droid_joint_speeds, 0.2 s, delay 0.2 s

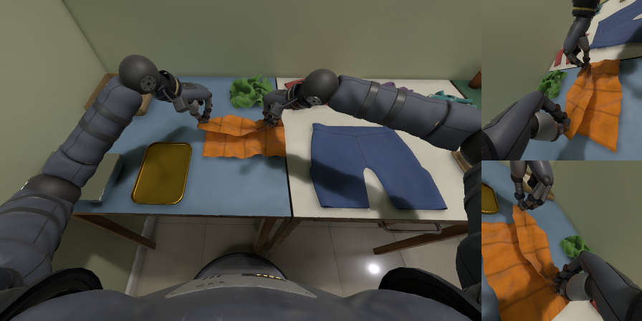R joints 75 43 -83 106 57 -56 35, 561 -94 58, 4 2 -100, 83 56 4, 0, tips 14 37 126, 24 51 126, 5 51 127, -10 43 56, -22 42 51. L joints 45 33 -37 108 56 -81 3, 545 110 88, 4 -3 -100, -71 71 -5, 0, tips 15 -41 125, 23 -48 125, 6 -50 126, -11 -43 56, -22 -42 51. Torso joints 618. Base. Head 0 57. Camera 120 0 515, 54 0 -84, 0 -100 0

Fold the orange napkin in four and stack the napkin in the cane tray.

[-0.04, -0.01, -0.01, 0.06, -0.06, -0.10, 0.16, 1.00, 0.000, 0.000, 0.000, 0.000, 0.000, 0.000, 0.000, 0.000, 0.000, 0.000, 0.000, 0.000, 0.000, 0.000, 0.000, -0.18, 0.09, -0.03, 0.24, -0.10, 0.01, 0.12, 1.00, 0.000, 0.000, 0.000, 0.000, 0.000, 0.000, 0.000, 0.000, 0.000, 0.000, 0.000, 0.000, 0.000, 0.000, 0.000, 0.000, 0.000, 0.000, 0.00, 0.00, 0.00]
